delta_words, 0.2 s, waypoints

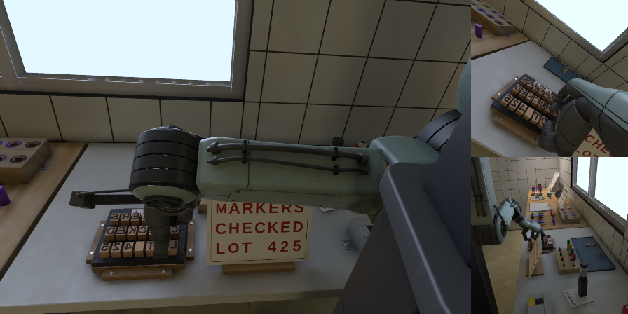R -98 412 357, -4 100 -6, -8 5 100, 14, tips 22 34 129, 23 79 131, 8 54 76, -13 51 68. Base. Camera 470, 4 54 84, 100 -8 0

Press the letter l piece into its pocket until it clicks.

R right 1 up 27 tipaway 0 close 2t500501499i500500500m500499512r500497510 B500500500
